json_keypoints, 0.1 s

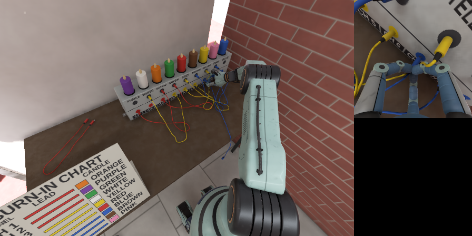R 634 -382 53, 71 28 -65, 38 -93 1, 0, tips 0 -9 134, 4 3 131, -8 6 134. Base. Head -28 54. Camera 37 176 710, 52 -28 -81, -47 -88 0
{"arm": {"points": [548.5, -415.9, 130.1, 629.9, -373.0, 52.5, 637.5, -391.7, 52.8], "thumb": [0.0, -9.1, 134.0], "index": [4.0, 2.8, 131.3], "middle": [-8.3, 6.2, 134.3]}, "base": [0.0, 0.0, 0.000], "head": [-0.487, 0.940]}

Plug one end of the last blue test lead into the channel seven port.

{"arm": {"points": [556.9, -414.9, 129.0, 636.7, -368.0, 51.3, 647.6, -394.8, 51.7], "thumb": [0.0, 8.4, 120.0], "index": [-13.5, -7.7, 114.3], "middle": [13.2, -7.2, 112.8]}, "base": [-0.1, 0.0, 0.000]}
